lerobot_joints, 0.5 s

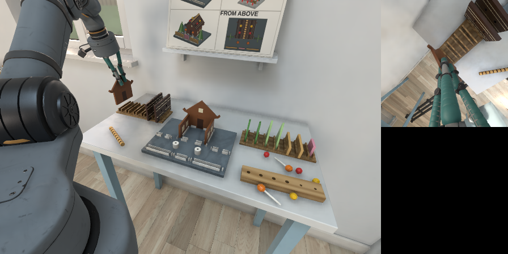R joints -43 9 50 52 -32 76 19, 661 371 972, 29 0 -96, -5 -100 -1, 15. Torso joints 734. Base. Camera 48 -207 1248, 77 29 -56, 36 -93 1
{"j1.pos": -42.9, "j2.pos": 9.1, "j3.pos": 50.0, "j4.pos": 52.0, "j5.pos": -31.9, "j6.pos": 75.6, "j7.pos": 18.8, "grip.pos": 11, "t1.pos": 733.8, "forward.pos": 0.0, "left.pos": 0.0, "turn_left.pos": 0.0}

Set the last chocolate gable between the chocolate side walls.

{"j1.pos": -47.5, "j2.pos": 16.4, "j3.pos": 32.3, "j4.pos": 70.4, "j5.pos": -37.4, "j6.pos": 80.0, "j7.pos": 35.7, "grip.pos": 7, "t1.pos": 733.8, "forward.pos": 0.0, "left.pos": -0.1, "turn_left.pos": 0.0}
